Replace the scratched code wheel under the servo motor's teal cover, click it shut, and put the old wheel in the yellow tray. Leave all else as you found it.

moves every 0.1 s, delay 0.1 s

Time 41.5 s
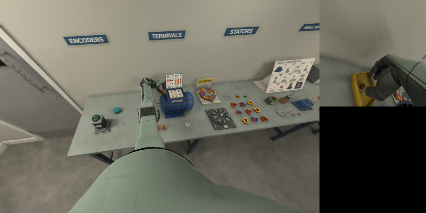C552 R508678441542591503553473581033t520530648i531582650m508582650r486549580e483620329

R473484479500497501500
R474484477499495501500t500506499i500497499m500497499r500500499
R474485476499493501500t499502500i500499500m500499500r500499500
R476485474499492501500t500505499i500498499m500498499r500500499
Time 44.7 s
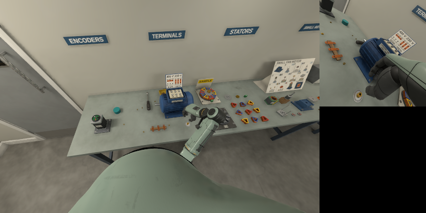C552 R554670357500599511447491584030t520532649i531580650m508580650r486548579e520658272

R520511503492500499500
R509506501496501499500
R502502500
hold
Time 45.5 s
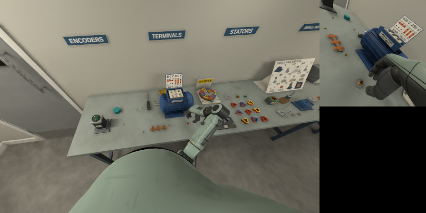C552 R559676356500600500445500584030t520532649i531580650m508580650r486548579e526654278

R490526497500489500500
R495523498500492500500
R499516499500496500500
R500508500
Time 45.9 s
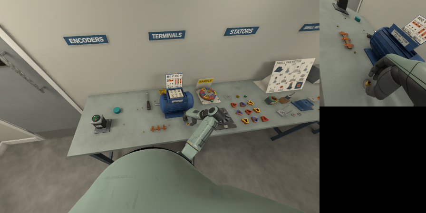C552 R556686355500600499435501576030t520532649i531580650m508580650r486548579e524655277

hold
R500500500
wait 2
R500502500
R500503500500501500500
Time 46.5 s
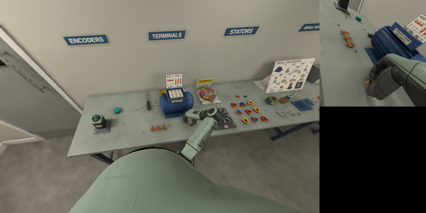C552 R556687355500600500434500575030t520532649i531580650m508580650r486548579e524655276

R500504500
R500504500
R500505500
R500505500
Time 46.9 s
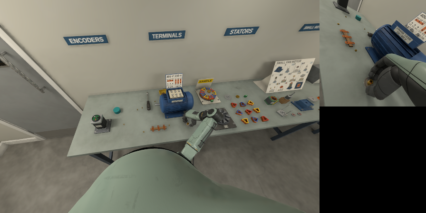C552 R556689355500600499435500576030t520532649i531580650m508580650r486548579e523655276

R500505500
R500500500
Rt500501500
hold
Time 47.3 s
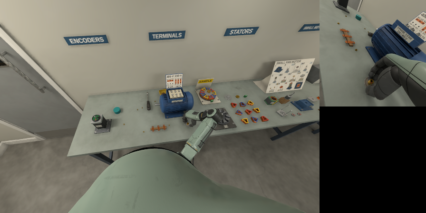C552 R556689356500600499435500576030t520532649i531580650m508580650r486548579e523656276

hold
hold
Ri500500499
Rt500504500i500495500m500496500
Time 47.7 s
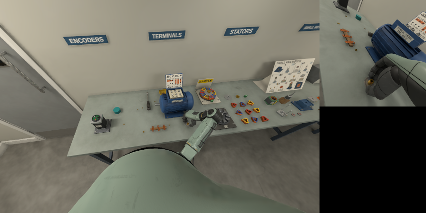C552 R556689355500600500435500576029t520532649i531580650m508580650r486548579e523656276

R500498500t500506500i500494500m500494500
Rm500494500
Rt500505500i500494500m500494500
Rt500505500i500494500m500494500
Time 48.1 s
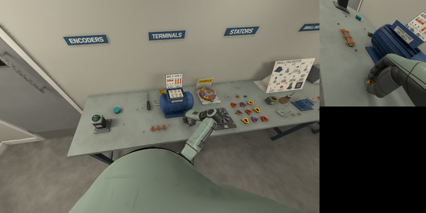C552 R556689355500600500435500576018t520538649i531574650m508574650r486548579e523656276

Rt500505500i500494500m500494500
Rt499506500i500494500m500494500
Rt500500499i500499499m500494499
Rt500504499i499497499m500498499
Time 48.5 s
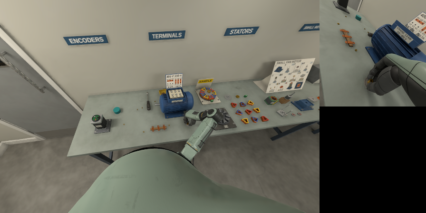C552 R556689355500600500435500576008t519541650i531569651m508567651r486548579e523656276

Rt501512496i499494498m500496497r500500498
Rt502518495i499492498m500495497r500500496
Rt502516495m500494497
Ri498492497r500500496
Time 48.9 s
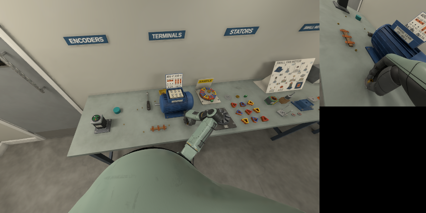C552 R556689355500600500435500576005t520544649i532569651m508566650r486548577e523656276

Rt501513496i497491497r500500497
Rr500500497
R500496500501500500500r500501497
R500488499502500499500
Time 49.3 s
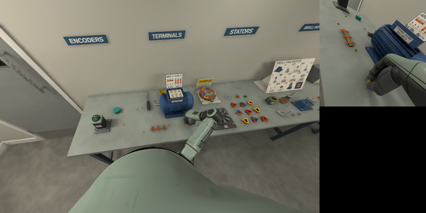C552 R556689355500600500435500576005t520544649i531569651m508566650r487549573e523655276

R498478499505501498500r500501497
R495470498510502495500
R490464498514502493500t502514495i498490496r500501497
R482460499516503493500t502516495i498489496m499494497
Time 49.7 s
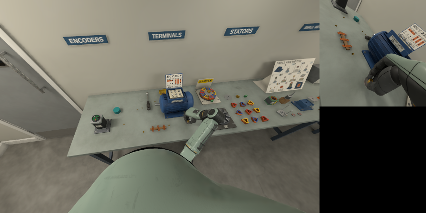C552 R555678355506599511436495577005t520544649i531569651m508566650r486550569e521657273

R473459502516503495500t502518494i498488496m499493497r500502499
R465461504514503498500t502519493i497488495
R460465506511504501500
R456470507507504503500i497487495
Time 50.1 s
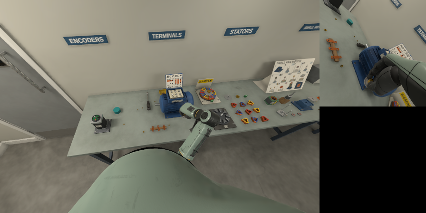C552 R543660358514594532440482578003t519544648i531569650m507565649r486552568e513661267

R453474508504503505500
R451477508503503507500
R450481507502504507500
R450483506502504507500
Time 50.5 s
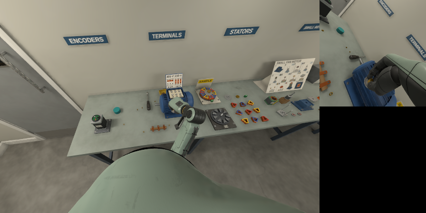C552 R522649362509593537446473580003t519545648i532569650m507565649r486552568e507662265

R449485505502504508500
R448487504501504508500
R448488504500504508500
R447490503500504508500
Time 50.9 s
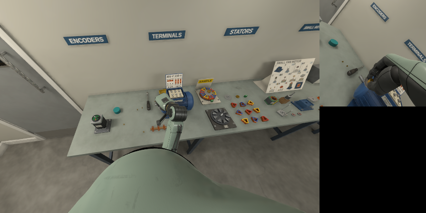C552 R499643364502593538455467583003t519545648i532569650m507565649r486552568e500663265

R447491501501505508500
R447492500500505507500
R447493499500504507500
R447494498499504508500
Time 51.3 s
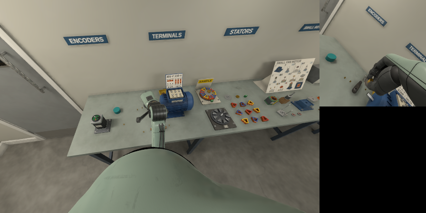C552 R475639366495592538466463586003t519545648i532569650m507565649r486552568e494663265

R447495497498504507500
R447496497496504506500
R446497496494504505500
R446498496492504504500
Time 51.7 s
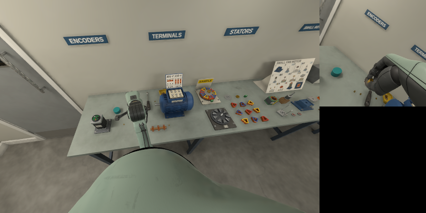C552 R451637364488593534475464590003t519545648i532569650m507565649r486552568e487662268

R446498495491505502500t503517494i496486495
R446499494489505500500
R445500493489504499500
R446501492489504497500
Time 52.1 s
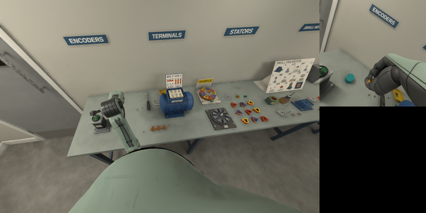C552 R427637362489597521483478596003t520545648i531569651m507565649r486552568e474657277

R446503491489504496500
R446504490491504496500
R447507489492504496500
R449510488494504496500
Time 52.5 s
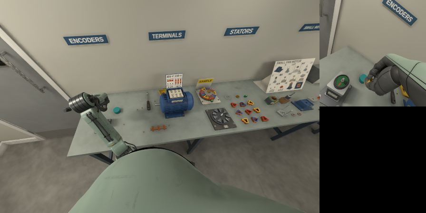C552 R403639358495600506489493599003t520545648i531569651m507564649r486552568e456649284

R456514490496503497500
R468518493498502498500
R481519496499502500500
R493518498
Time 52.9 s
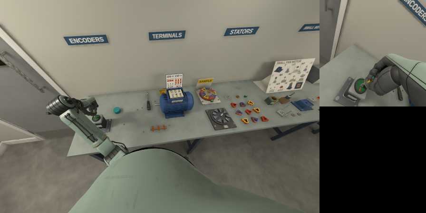C552 R386646354501600500494500600003t520545648i531569651m507564649r486552568e445643284

R500513499t502515495m500496498
Rt502513496i497487495m500497499r500500499
Rt502512496m500498499
Ri498488495
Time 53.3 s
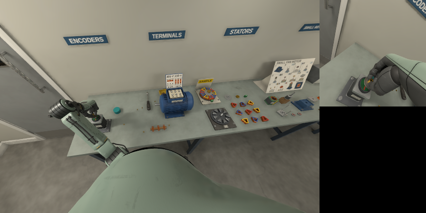C552 R385650353500600500495500600004t520544649i531569651m507565649r486552567e445645282

hold
R500501501
R500502502
R501503502500500499500
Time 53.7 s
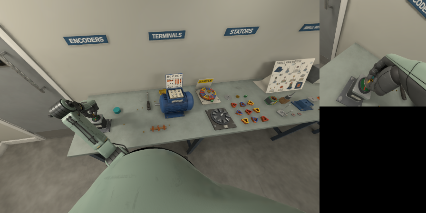C552 R385650354500600500494500600004t519544649i532568650m507565649r486552567e445645282

R501504501
R500505500
R500506500
R500506500t503514496i497489496
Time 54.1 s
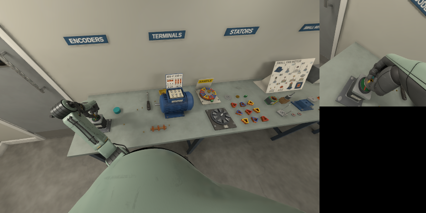C552 R385652354500600500494500600004t519544648i532568650m507565649r486552567e446645282

R500509500t504516495i497488496m500497499
R499501501500500500500t504519494i497487495m500495498
R500501500
Ri496486495
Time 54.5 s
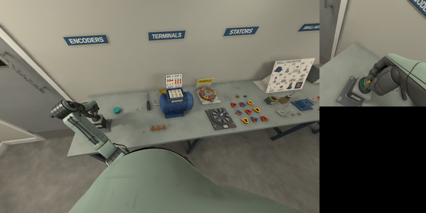C552 R385652355500600501494499600003t519544648i532568650m507565649r486552567e446645282

hold
hold
R500501500
hold
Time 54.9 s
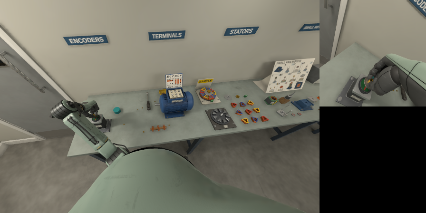C552 R385652354500600501494499600003t520544649i531569651m508565649r486552567e446645282

R500502500499503500500
R500503501499508500500
R500503501500509499500
R501504502500508499500
R502504501
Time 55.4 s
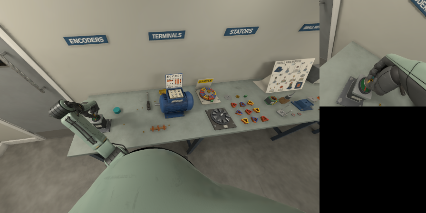C552 R385652355500600500503500600003t519544649i531568651m507565649r486552567e444644282

R503504499
R502504497500496500500
R501504497500492500500
R499504497500490499500
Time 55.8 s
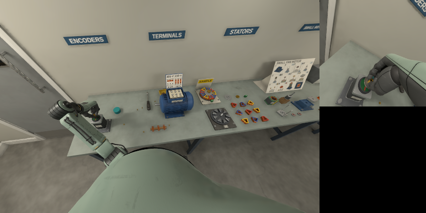C552 R385652354500600501504499600003t520544649i531569651m507565649r486552567e445644281

R498504498499489499500
R497504500499488499500
R497504502499489500500
R499501503500492500500t503517494i497485494m500497499
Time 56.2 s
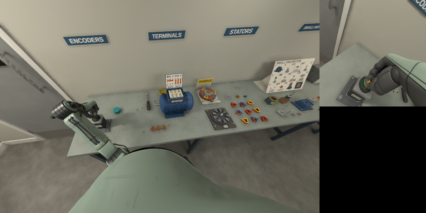C552 R384653354501600500488500599003t520544649i531569651m507565649r486552567e447646281

R500500504
R501501503500500501500t503519493i497485494
R502501502500504501500
R502502501500508500500
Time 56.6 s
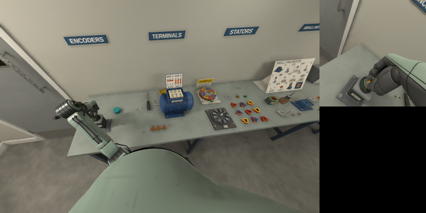C552 R385653355500600500482500598004t519543649i531567650m507564649r486552567e448646282

R500502500500510500500
R500501500501508500500
R500501501
R501502501
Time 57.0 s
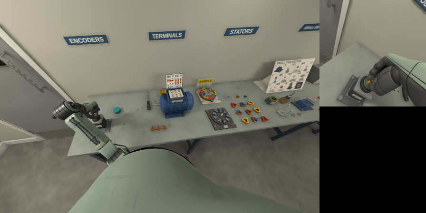C552 R385654354500600500493500600003t519544649i531567650m507565650r486552567e447646281

R501502501
R501502501
R501502501
hold
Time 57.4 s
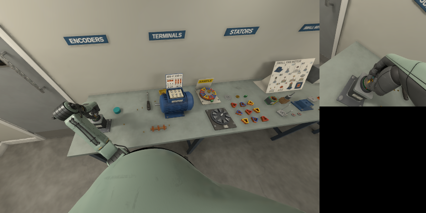C552 R385655354500600500494500600003t519544649i531567650m507565650r486552567e447646281

R501501501
hold
hold
Rt504517494i497487494
R501501501t502508498i498494498m500499499
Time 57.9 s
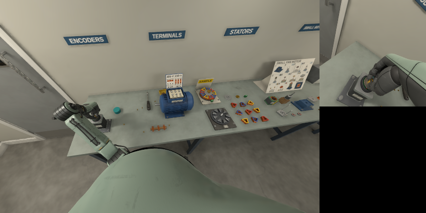C552 R385655354500600500494500600003t519544649i531567650m507565650r486552567e448646281

Rt500499500i499500500m500501500
Ri500501500
Rm500501500
Rt500500499i500501500m500502500
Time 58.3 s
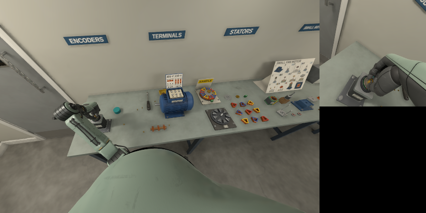C552 R385655354500600501494499600007t519541649i532569650m507565650r486552567e448647281

R500500501t500499500i500502500m500503500
R500498501t500495500i499506500m500508500r500499502
R500493500t500491500i500510499m500510500r500498506
R500487500t500489500i499510500m500512501r500499507
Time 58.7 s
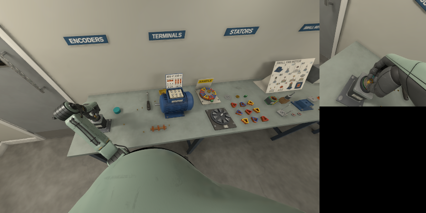C552 R385655354500600500494500600015t519538649i531573650m507571649r486551568e447646281

R500484500t500490500i500510500m501511500r500499506
R502484501t500491500i500509500m501511500r500499506
R508483505502501503500t500490500i500510500m500511500r500498505
R514482510505502507500t500489500i500510500m500511500r500499504
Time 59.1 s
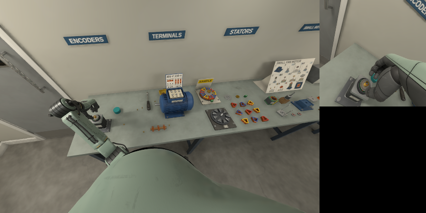C552 R386648355500600501494499600041t519526649i531586650m508586650r487549577e445644283

R520486513508503510500t500489500i500511500m500511500
R523490514510503512500t500489500i500511500m500511500
R524494515512504512500t500490500i500510500m500510500
R524498517513504511500t500494500
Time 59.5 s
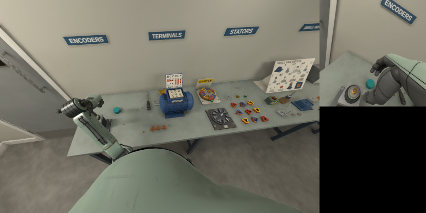C552 R394642361484598515500485599069t519512649i531600650m508600650r487548580e453649281

R527504521513505508500
R530510526512507505500
R531519529507507503500
R529527530502507501500
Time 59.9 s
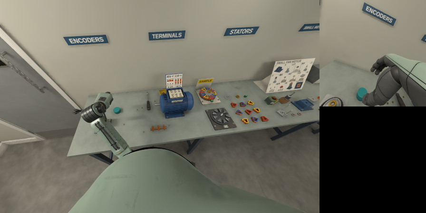C552 R406644372477591534510468594078t519508649i531604650m508605650r487549580e465656275

R524533528496507502500
R519535526491506504500
R513534521488503506500
R508532516487501508500
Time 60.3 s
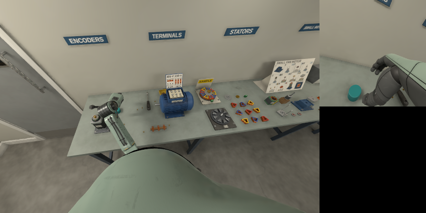C552 R416659383475593527520477595078t519508649i531604650m508605650r487549580e471657276

R503532513487501510500
R499531511489501510500
R497526507493501507500
R496518503497501504500
